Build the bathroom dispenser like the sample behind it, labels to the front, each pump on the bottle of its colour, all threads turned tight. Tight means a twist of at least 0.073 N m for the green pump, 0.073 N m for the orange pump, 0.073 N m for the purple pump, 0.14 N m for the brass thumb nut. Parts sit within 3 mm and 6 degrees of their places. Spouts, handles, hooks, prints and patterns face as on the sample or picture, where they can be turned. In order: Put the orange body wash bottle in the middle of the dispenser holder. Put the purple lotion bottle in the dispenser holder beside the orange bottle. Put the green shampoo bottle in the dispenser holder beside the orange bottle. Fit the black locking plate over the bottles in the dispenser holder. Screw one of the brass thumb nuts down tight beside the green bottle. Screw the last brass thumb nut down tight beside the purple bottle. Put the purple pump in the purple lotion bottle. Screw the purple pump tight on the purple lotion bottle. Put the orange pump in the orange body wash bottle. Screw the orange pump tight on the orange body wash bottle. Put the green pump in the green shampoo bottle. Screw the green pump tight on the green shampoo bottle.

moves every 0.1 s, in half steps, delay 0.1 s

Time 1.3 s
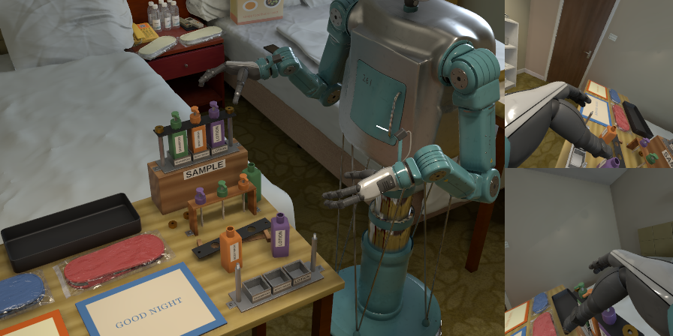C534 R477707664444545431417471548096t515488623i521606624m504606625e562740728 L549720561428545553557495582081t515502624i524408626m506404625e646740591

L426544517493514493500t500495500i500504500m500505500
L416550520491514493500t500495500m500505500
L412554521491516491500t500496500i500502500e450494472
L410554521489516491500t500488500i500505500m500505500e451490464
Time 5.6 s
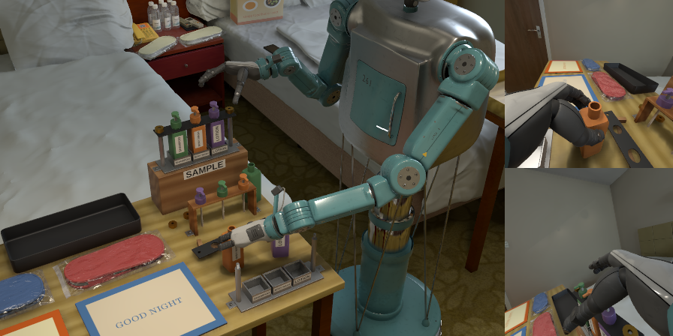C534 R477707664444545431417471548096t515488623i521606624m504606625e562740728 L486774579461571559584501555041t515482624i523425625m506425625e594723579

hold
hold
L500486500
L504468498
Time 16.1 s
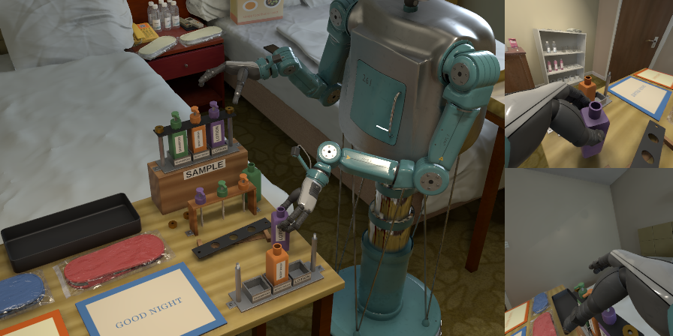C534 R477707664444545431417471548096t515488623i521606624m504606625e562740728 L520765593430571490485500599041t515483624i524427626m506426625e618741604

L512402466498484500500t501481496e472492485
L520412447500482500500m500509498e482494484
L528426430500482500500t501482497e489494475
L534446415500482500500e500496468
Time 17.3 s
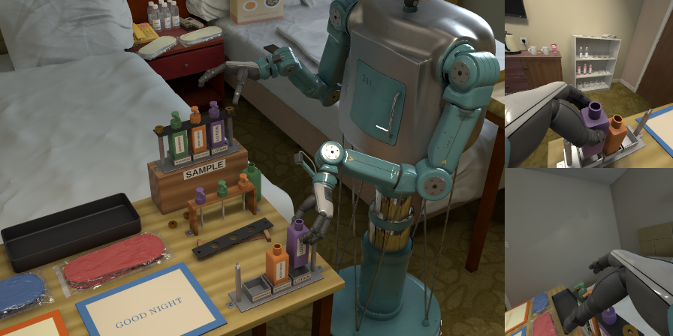C534 R477707664444545431417471548096t515488623i521606624m504606625e562740728 L530761567437571467453500588041t515483624i524427625m506427625e619740598

hold
hold
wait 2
L500510500500498498500
L500520500
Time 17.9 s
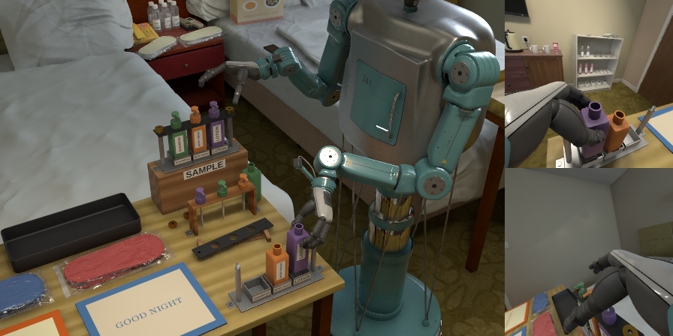C534 R477707664444545431417471548096t515488623i521606624m504606625e562740728 L530763567438571467453500588041t515483624i524427625m506427625e619740599

L498522500502498498500
L498520500502498498500
L500518500502498498500
L500520500
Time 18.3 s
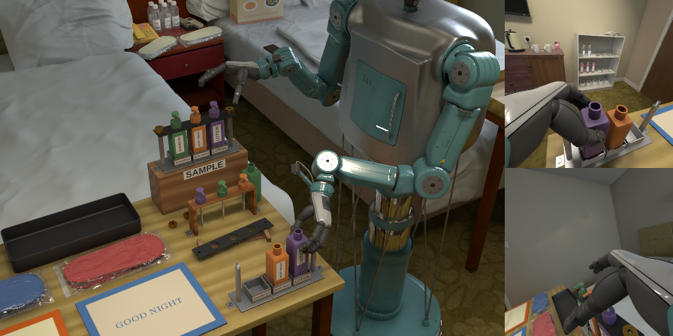C534 R477707664444545431417471548096t515488623i521606624m504606625e562740728 L530767567439572466451500587041t515483624i524427625m506427625e618740600

L500520500
L500520500
L500518500
L500516500
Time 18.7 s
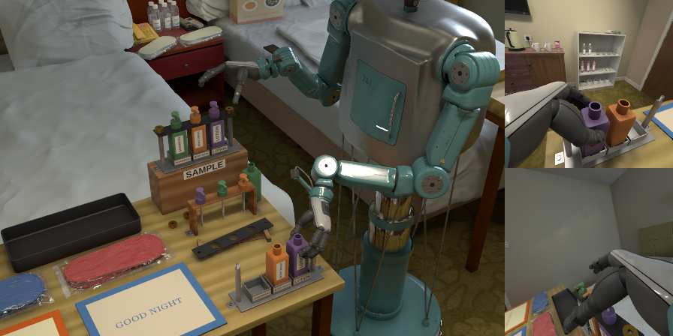C534 R477707664444545431417471548096t515488623i521606624m504606625e562740728 L530771567440572466451500587041t515483624i524427625m506427625e618740600

hold
hold
L502502500
hold
hold
L500502500
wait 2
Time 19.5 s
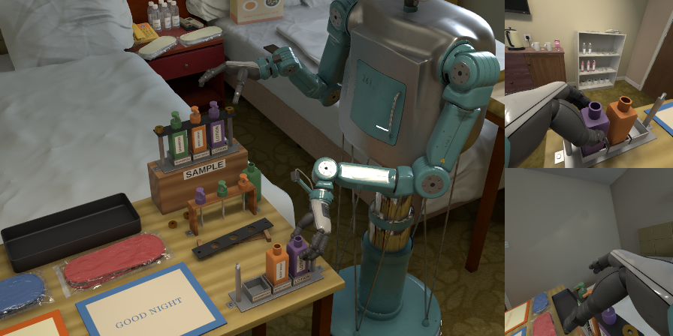C534 R477707664444545431417471548096t515488623i521606624m504606625e562740728 L530773567440572466451500587041t515483624i524427625m506427625e619740600

R491494511502500496500 L500500500t500491499i500504500m500504499
R479488527503502492500 Lt499500500i500501500m500501500
R464478549506502485500 Lt500501500i500499500m500499500
R451472564509502479500 L498496500t500501500i500498500m500498500
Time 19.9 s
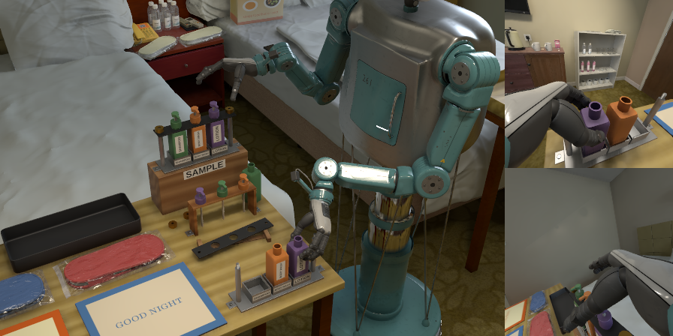C534 R473705670446550432416475548096t515488623i521606624m504606625e555738731 L530773567440572466451500587044t515485625i524426626m506426626e619740600

R443468577511504474500e408452541 L498482500t500501500i500497500m500497500
R438466584513504472500e409442543 L498464500t500502500i500497500m500497500
R436462586512504470500e412436539 L500452500500510498500t500507500i500491500m500491500e506498481
R438462586513504472500e420432534 L500448500502520496500t500506500
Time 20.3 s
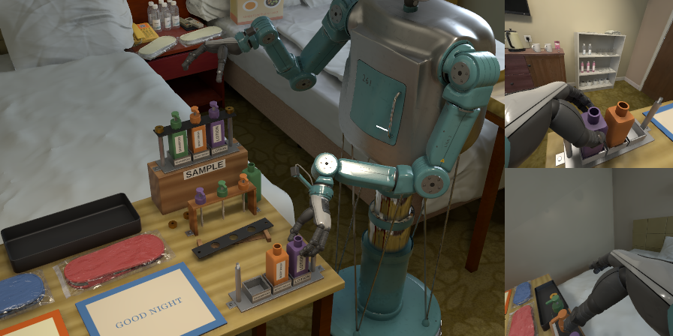C534 R461699687456565438413487548096t515488623i521606624m504606625e537727739 L530767567439573468453500588051t515488625i524421626m506421626e619740599

R443464577511504474500 L498452500502530496500e523500457
R450470569509502477500 L497456504502536496500t500501500e527494440
R462478551506502483500 L495460511502540496500e525490439
R476486533505502489500 L494464517502542496500e523494461
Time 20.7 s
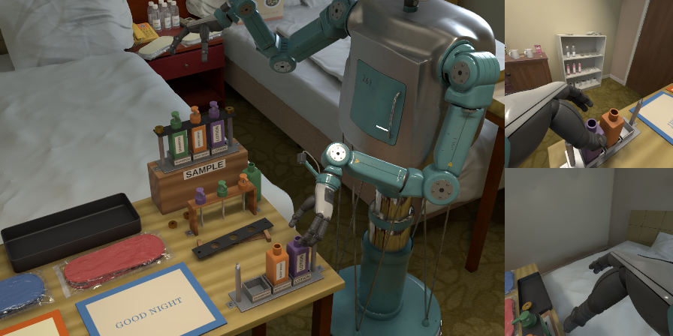C534 R451693701467575443413499549096t515488623i521606624m504606625e525714745 L529757569436575484476500597061t515492625i524416626m506415626e623739588

R488494516 L490466519502542496500
L489468522502540496500
R500500500 L489470524500540496500
L487472526500540496500
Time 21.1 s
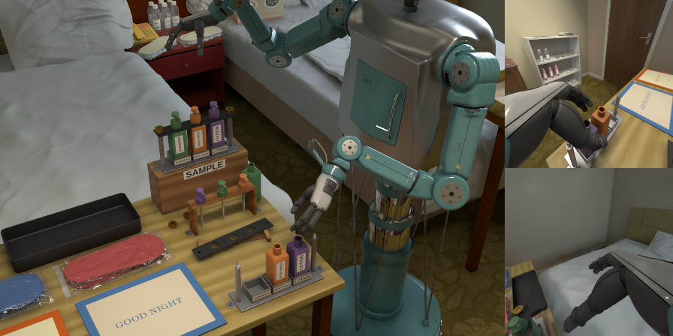C534 R450692704468576444413500550096t515488623i521606624m504606625e524712745 L527751574436577503505500600061t515492625i524415626m506415626e627738582

L487474528500540496500
L485476528499540494500
L486478530499540494500e495480460
L484478530500540496500
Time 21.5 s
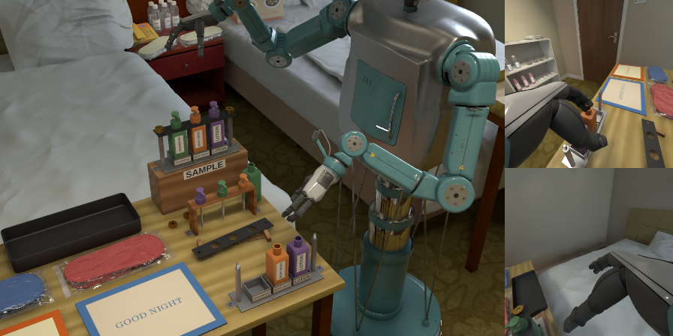C534 R450692704468576444413500550096t515488623i521606624m504606625e524712745 L524746581443580520533500594061t515492625i524415626m506415626e626735575

L486478530500540496500
L484480532500542496500
L484480532500542496500
L484482532498540496500
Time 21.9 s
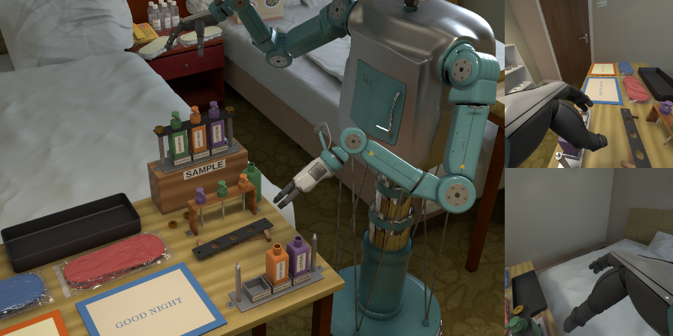C534 R450692704468576444413500550096t515488623i521606624m504606625e524712745 L522742588453581535559500580061t515492625i524415626m506415626e623730569

L484482532498540496500
L484480534498540496500
L484480534498540496500
L482480534498540498500
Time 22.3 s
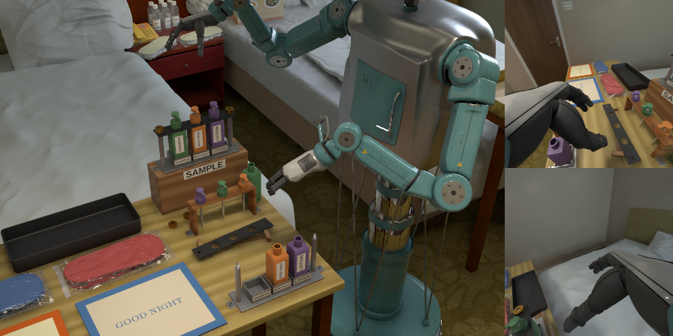C534 R450692704468576444413500550096t515488623i521606624m504606625e524712745 L519738595465583543578500563061t515492625i524415626m506415626e620727565

L482482534496540498500
L482480534496540498500
L484480534496542498500
L484480534496542498500
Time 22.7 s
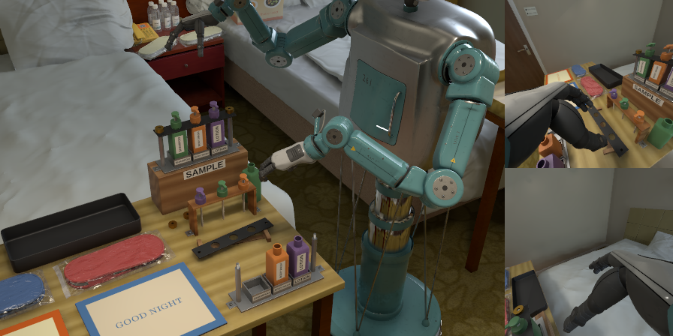C534 R450692704468576444413500550096t515488623i521606624m504606625e524712745 L516734603482585549594500534061t515492625i524415626m506415626e610720561

L482480534496540498500
L482480536496540498500
L484480536496540498500
L484482536496540498500
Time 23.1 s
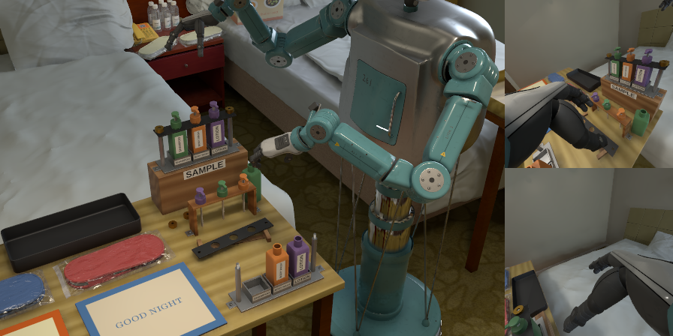C534 R450692704468576444413500550096t515488623i521606624m504606625e524712745 L513730611498587549600500506061t515492625i524415626m506415626e601715560

L484482536496540500500
L482480536496540500500
L482480536496540500500
L485482538496540500500e451460512
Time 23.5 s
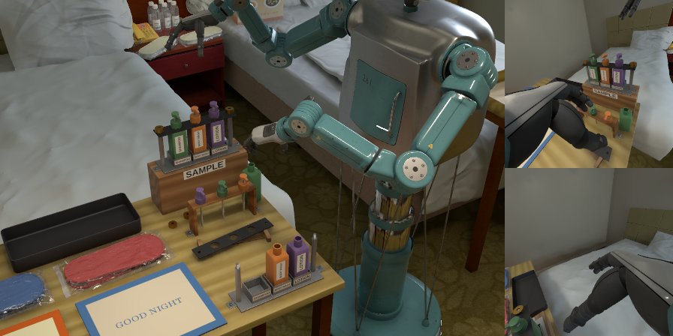C534 R450692704468576444413500550096t515488623i521606624m504606625e524712745 L511726617510588546598499480061t515492625i524415626m506415626e594710563

L484482536496540502500e452458516
L484480536496540502500
L486482536496536502500
L488486532496532502500
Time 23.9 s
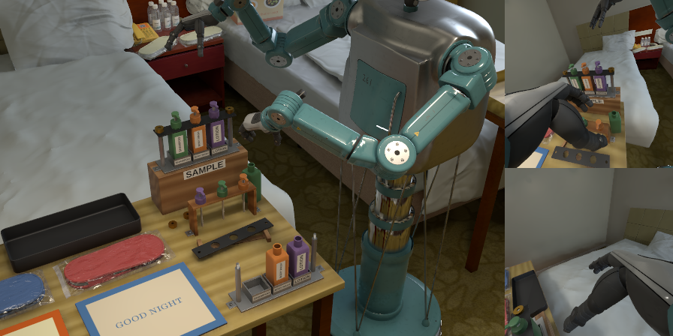C534 R450692704468576444413500550096t515488623i521606624m504606625e524712745 L508722625522590538587499451061t515492625i524415626m506415626e581701569

L491488521498524502500
L494492513498516502500
L497496506500508500500
hold
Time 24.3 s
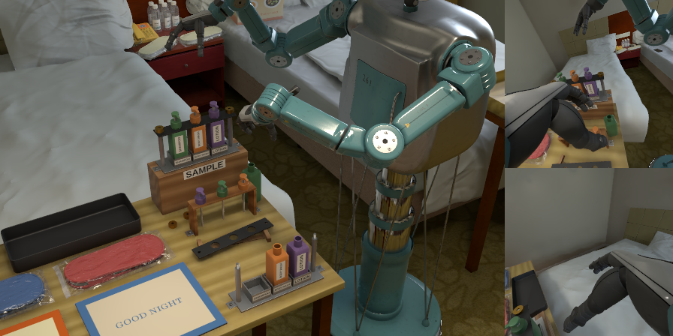C534 R450692704468576444413500550096t515488623i521606624m504606625e524712745 L506721629526591534580500440061t515492625i524415626m506415626e576698573

L500500500500500500500
L500500500
hold
B500498495
B500491481
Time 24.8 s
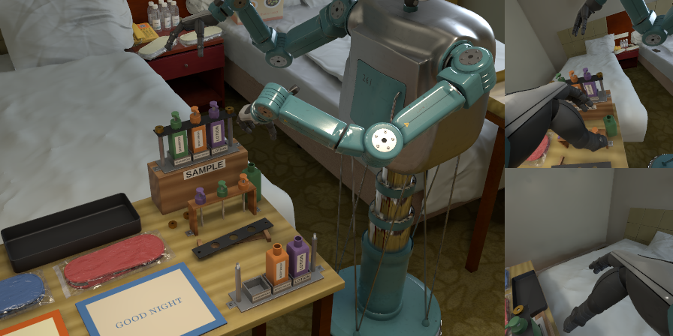C534 R450692704468576444413500550096t515488623i521606624m504606625e524712746 L506721629526591534580500439061t515492625i524415626m506415626e576698573

B500483464
B501479454
B501480457
L500500498 B500486470
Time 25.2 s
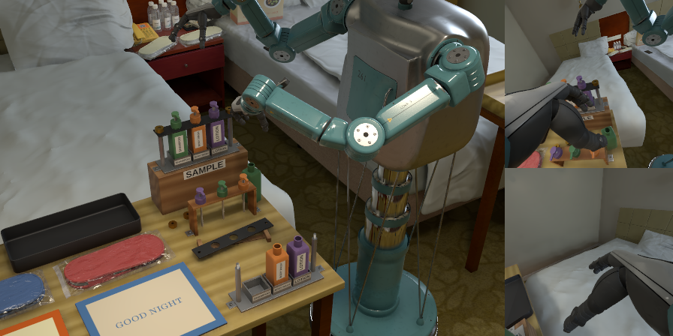C534 R451692724463576447418500558096t515488623i521606624m504606625e529712758 L500721644529591531574500432061t515492625i524415626m506415626e565698582

hold
hold
hold
hold
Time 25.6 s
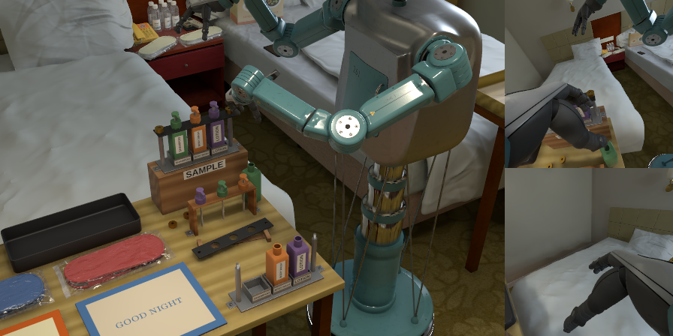C534 R452692736460576449422500562096t515488623i521606624m504606625e532712766 L498720653531591529570499428061t515492625i524415626m506415626e559697588

hold
hold
hold
hold
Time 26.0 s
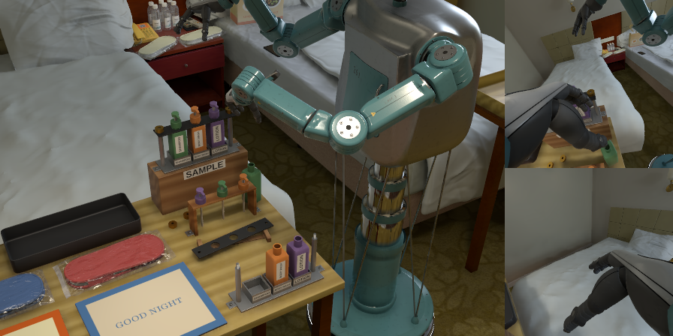C534 R452692735460576449421500562096t515488623i521606624m504606625e532712765 L498721653531591529570500429061t515492625i524415626m506415626e559697587

hold
hold
R500506500 L500506500
R500518500e495522491 L500518500e499526506
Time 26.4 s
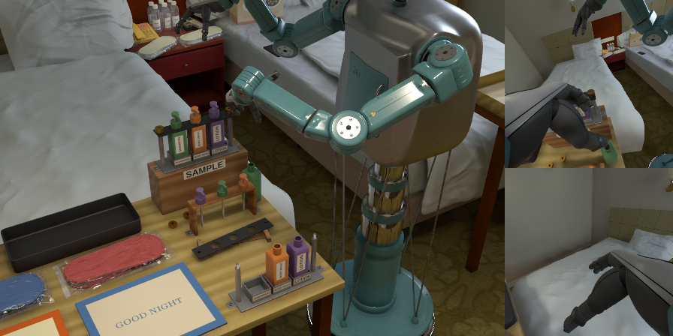C534 R452692735460576449421500562096t515488623i521606624m504606625e532713765 L498721653531591529570500429061t515492625i524415626m506415626e559698588

R498532498e490542483 L500534500e497550508
R498546498e490556481 L498548500e497562506
R498556498e496560484 L498554498e499564506
R500556500e498558486 L500554500e498562504
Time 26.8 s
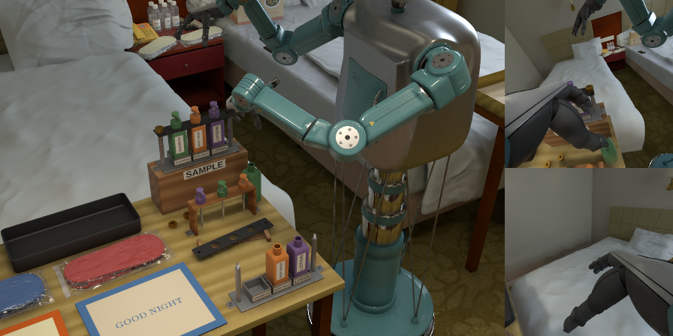C534 R452700735460576449421500562096t515488623i521606624m504606625e531723762 L497729653531590529570499429061t515492625i524415626m506415626e559709589

R500546500e495552491 L502546500e496556500
R500542500e491548491 L500542500e494552499
R500544500e491550491 L500544500e494554499
R500546500e493550491 L500546500e494556501
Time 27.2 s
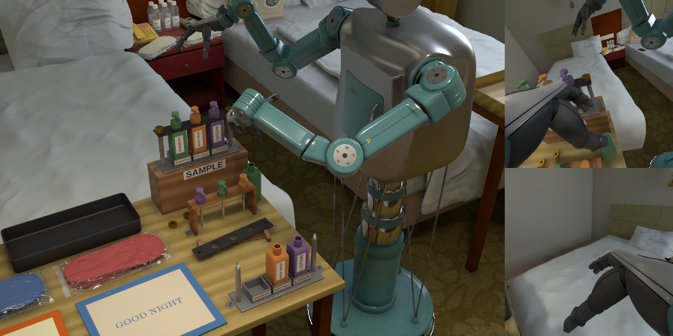C534 R452710735460576449421500562096t515488623i521606624m504606625e530734760 L497739653531591529570500429061t515492625i524415626m506415626e558721589

R500544500e493550491 L500544500e494554501
R500540500e491548491 L500540500e494552499
R500540500e489548489 L500540500e494552497
R500538500e487546490 L500536500e492552497
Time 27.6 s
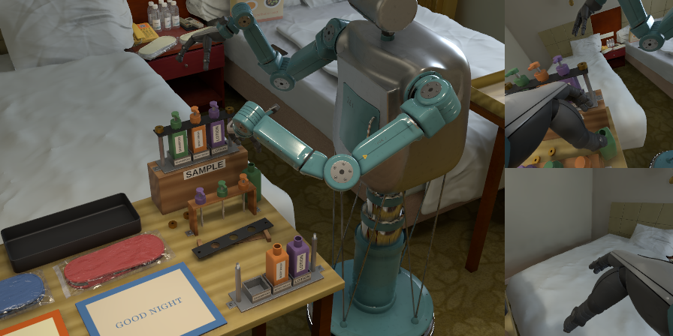C534 R452719735460576449422500562096t515488623i521606624m504606625e529745758 L497748653531591529570500429061t515492625i524415626m506415626e557732589

R502528500e481540490 L500526500e490546497
Re485522492 L500512502e492526499
R502500502 Le498508500
L502498500
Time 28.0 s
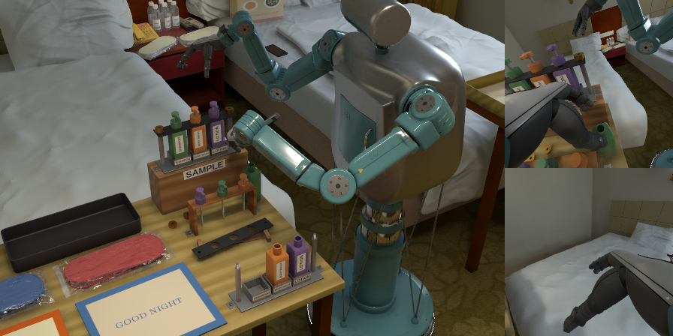C534 R452724735460576449421500562096t515488623i521606624m504606625e526750757 L497752653531590529570499429061t515492625i524415626m506415626e555739588

hold
hold
hold
L500516502t500502500i500497500m500497500
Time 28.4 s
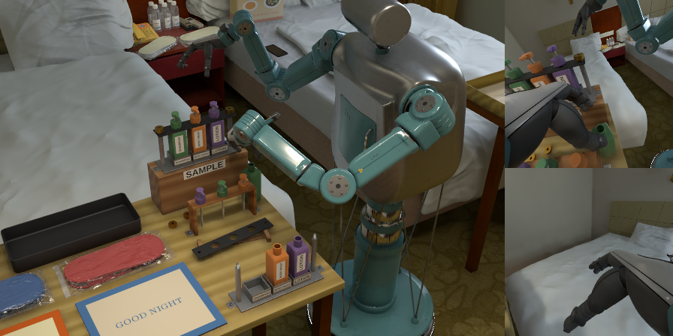C534 R452723735460576449422500562096t515488623i521606624m504606625e526750757 L498752653531591529570500429061t515492625i524415626m506415626e555738588

L500530502
L500536502
L500532500
L500520500
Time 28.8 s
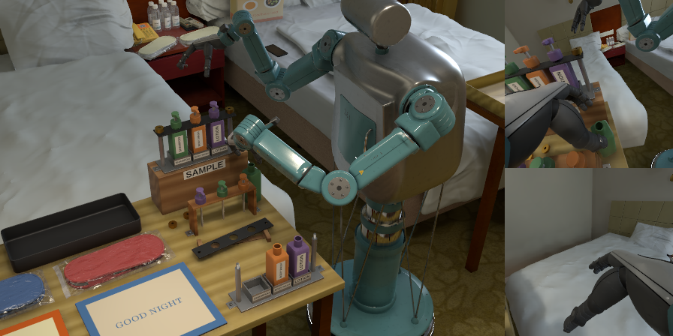C534 R452723735460576449421500562096t515488623i521606624m504606625e526750757 L498757653531591529570500429065t515493625i524413626m506413626e557740589

L500508500
hold
hold
hold
L502510502
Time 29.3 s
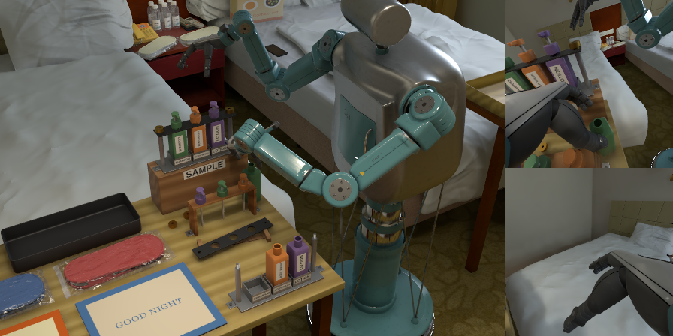C534 R452723735460576449421500562096t515488623i521606624m504606625e526750757 L498759653531591529570500429065t515493625i524413626m506413626e557742589

L502524504500502502500
L505542505
L505550505
L504550503
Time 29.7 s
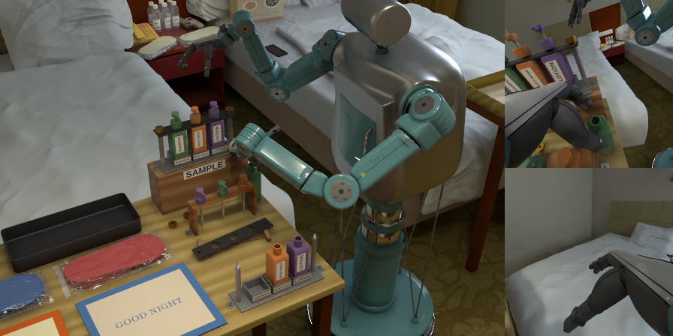C534 R452723735460576449421500562096t515488623i521606624m504606625e526750757 L498765654530591529569500428065t515493625i524413626m506413626e560745589

L504542503
L502530502
L502520502
L500510500
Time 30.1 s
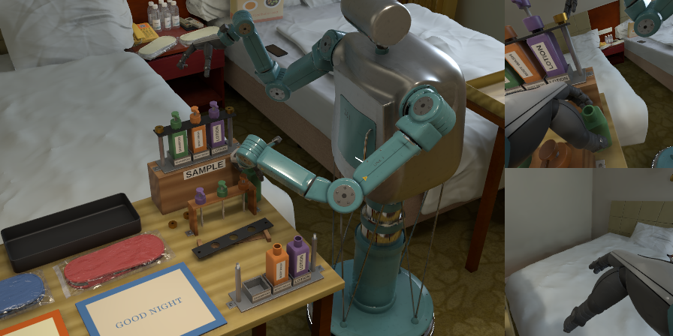C534 R452723735460576449421500562096t515488623i521606624m504606625e526750757 L499773654530591529569500428065t515493625i524413626m506413626e562748590

L500504500
hold
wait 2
Lt500495500i500504500m500506500
Lt500489500i500510500m500511500
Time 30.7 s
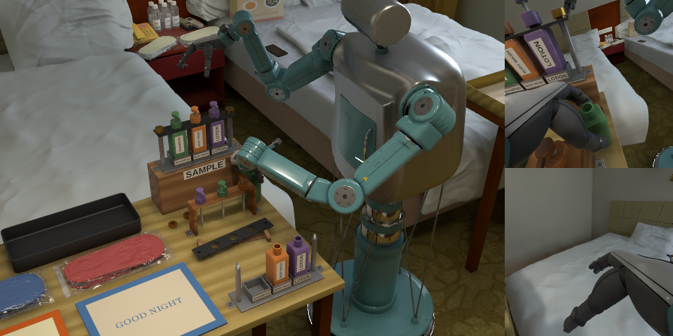C534 R452723735460576449421500562096t515488623i521606624m504606625e526750757 L499774654530591529569500428065t515493625i524413626m506413626e562748590

Lt500489500i500511500m500512500
Lt500490500i500511500m500506500
Lt500497500i500506500m500506500
Li500502499m500503499
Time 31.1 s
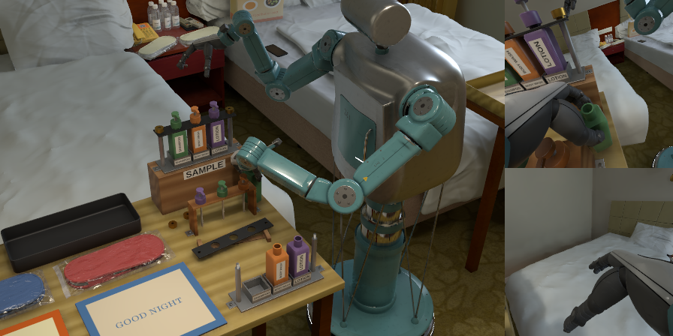C534 R452723735460576449421500562096t515488623i521606624m504606625e526750757 L499774655530591529569500428044t515483625i524424626m506424626e562748590

Lt501490498i499504499m500506498
Lt501481496i499508498m500508497
Lt502479495i499509498m500509497
Lt501478495i499511498m500512497
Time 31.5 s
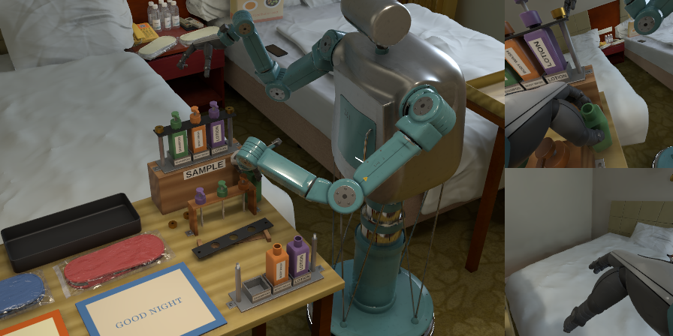C534 R452723735460576449421500562096t515488623i521606624m504606625e526750757 L499774655530591529569500428041t515482624i524425625m507425625e562748590

hold
Li499511498
hold
L500498500
L500484500
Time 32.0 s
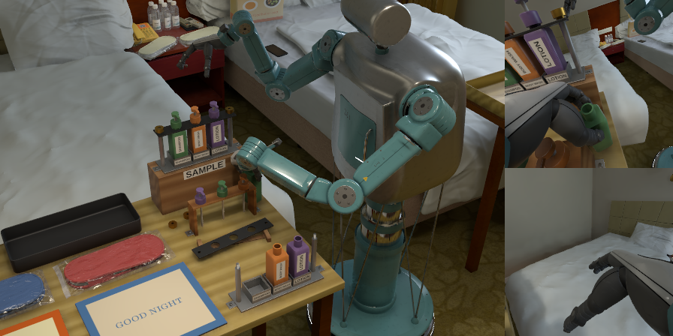C534 R452723735460576449421500562096t515488623i521606624m504606625e526750757 L499774655530591529569500428041t515482624i524425625m507426625e562748590

L500466500500496500500
L500450500500486500500
L502440498500474500500
L502430498502464500500
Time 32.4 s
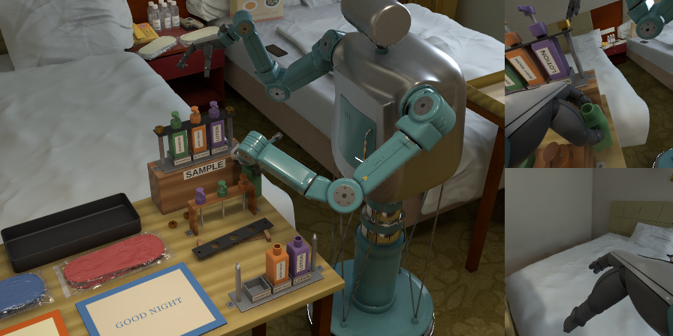C534 R452723735460576449421500562096t515488623i521606624m504606625e526750757 L499766655528591531574500433041t515482624i524425625m507426625e561746588

L502424498502460500500
L503422496500460500500e493476475
L503424490500460500500e488464467
L504426479500460500500e487456457
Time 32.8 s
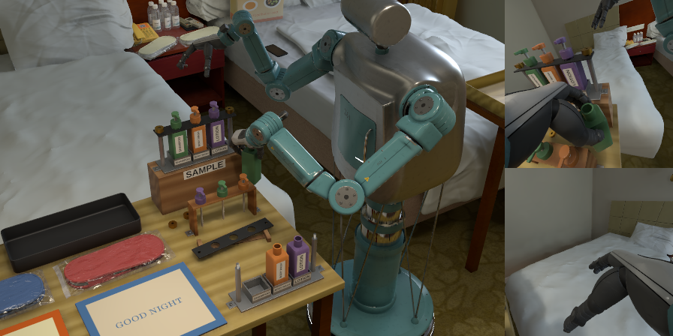C534 R452723735460576449421500562096t515488623i521606624m504606625e526750757 L499751654518591538590501456041t515482624i524425625m507426625e560742583

L505430471500462498500e489456459
L505438457500462498500e494452452
L504446447502460500500e502458451
L504460437502460500500
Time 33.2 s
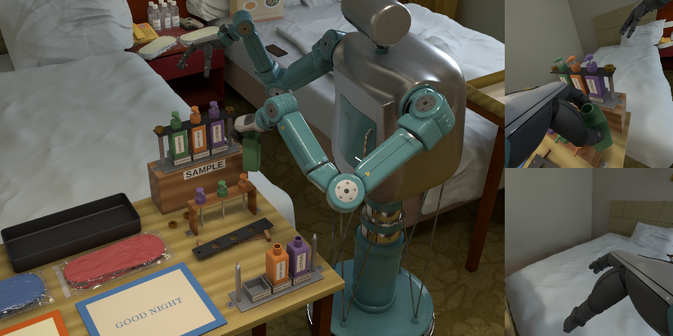C534 R452723735460576449421500562096t515488623i521606624m504606625e526750757 L500737647507591541599501483041t515482624i524425625m507426625e559733574

L506470431500460500500
L505480427500460498500
L505486425500460498500
L505492423500460500500
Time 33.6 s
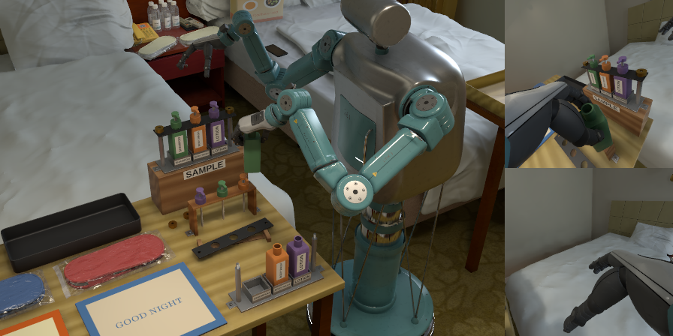C534 R452723735460576449421500562096t515488623i521606624m504606625e526750757 L500731635496590542600501508041t515482624i524425625m507426625e562731568

L505494423500462500500
L505494425500462500500
L505494425498460498500
L507494425498460498500
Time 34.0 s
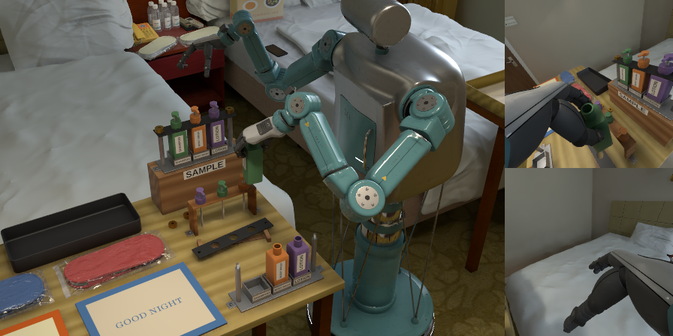C534 R452723735460576449421500562096t515488623i521606624m504606625e526750757 L500729616483590539592500539041t515482624i524425625m507426625e568731561

L505494423500460500500
L505494425500460500500e523484473
L505494425500460500500t503479496m499512497e524470465
L505494425500460500500e524464465
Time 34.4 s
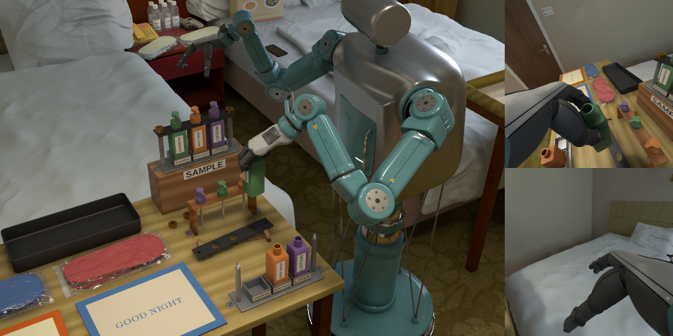C534 R452723735460576449421500562096t515488623i521606624m504606625e526750757 L501728600473590533577500564041t515482624i524425625m507426625e573728555

L505494425500460498500e524460465
L503494425498462498500e524454465
L505494425498462500500e521460471
L505494425500460500500t500479496m499510497e519462475
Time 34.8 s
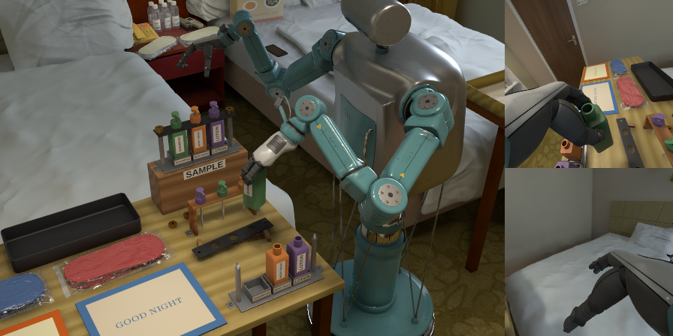C534 R452723735460576449421500562096t515488623i521606624m504606625e526750757 L502727584465591524556500583041t516482624i524426625m506426625e578719548

L503494425500460500500e519458477
R500500500 L503498427500460500500e518462482
L505506427500460500500e513480488
L503520429500460500500t501480496i499509499e507498495
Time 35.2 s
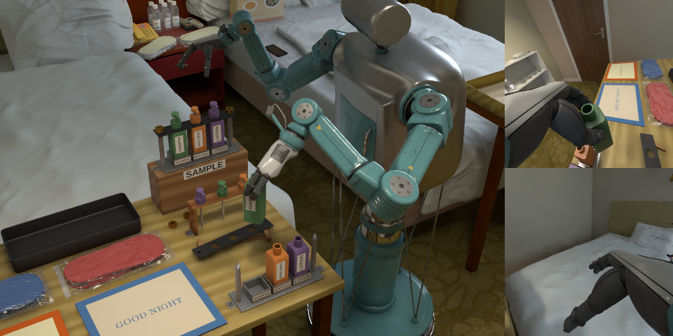C534 R452723735460576449422500562096t515488623i521606624m504606625e526750757 L502726570460590514533500594041t516482624i524426625m506426625e581713545

L502534435500460500500
L502548447500460498500
L501560462498460498500t501481496
L501570476498460500500
